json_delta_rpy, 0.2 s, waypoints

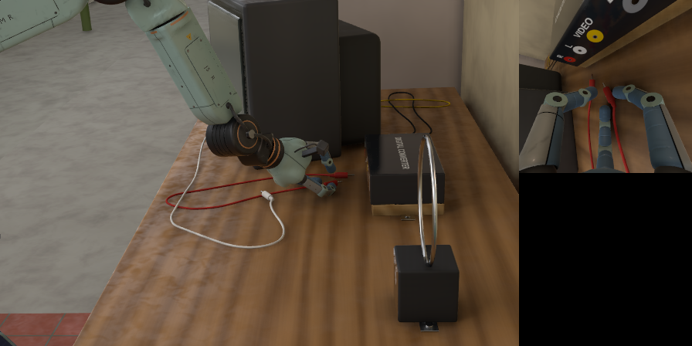R 631 269 20, 62 55 -56, -42 -37 -83, 27, tips 0 -22 146, 19 10 146, -19 10 146. Base. Camera 649 -1134 569, -10 93 -35, 99 8 -6

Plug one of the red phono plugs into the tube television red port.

{"arm": {"position": {"x": -0.2, "y": -0.9, "z": -5.0}, "rotation": {"roll": -0.1, "pitch": 0.1, "yaw": 0.0}, "grip": 0.12, "thumb": {"thumb_x": 0.0, "thumb_y": 8.0, "thumb_z": 1.0}, "index": {"index_x": -7.6, "index_y": -2.7, "index_z": 1.0}, "middle": {"middle_x": 7.0, "middle_y": -2.7, "middle_z": 1.0}}, "base": {"forward": 0.0, "left": -0.1, "turn_left": 0.0}}
